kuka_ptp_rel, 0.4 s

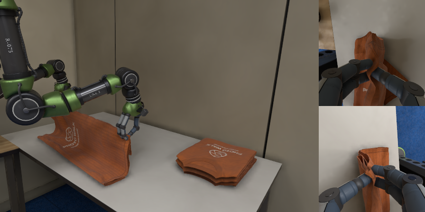R joints 11 0 110 6 -88 165, 445 -289 171, -30 -2 -95, -95 -9 30, 0, tips 0 -7 142, 12 8 144, -12 9 144. L joints 20 -7 117 6 -88 166, 388 333 171, -30 -2 -95, 95 9 -30, 0, tips 0 6 142, 12 -7 144, -12 -7 144. Torso joints 721. Base. Camera -35 -1009 510, 65 72 -24, 75 -66 4

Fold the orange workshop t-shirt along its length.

R: PTP_REL {A1 -0.94, A2 2.36, A3 -5.87, A4 -0.76, A5 2.83, A6 0.46}
L: PTP_REL {A1 -0.92, A2 2.14, A3 -5.34, A4 -0.63, A5 2.72, A6 0.56}
